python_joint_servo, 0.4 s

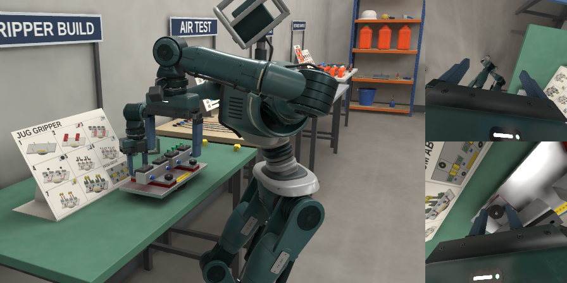R joints 66 43 -75 110 -106 94 140, 417 -159 80, -1 2 -100, -97 -25 0, 40. L joints 144 72 -123 106 -70 104 -103, 381 383 316, 0 0 -100, 71 -71 0, 110. Torso joints 388. Base. Camera 532 1264 578, -25 -93 -27, -96 26 0
right.servo_j([1.157, 0.742, -1.312, 1.921, -1.849, 1.635, 2.443])
right.gripper.move(0.040)
left.servo_j([2.506, 1.262, -2.148, 1.851, -1.229, 1.809, -1.804])
left.gripper.move(0.110)
torso.move(0.388)
base.move(0.000, 0.000, 0.000)

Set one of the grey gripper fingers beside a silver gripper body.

right.servo_j([1.197, 0.753, -1.279, 1.941, -1.797, 1.685, 2.453])
right.gripper.move(0.032)
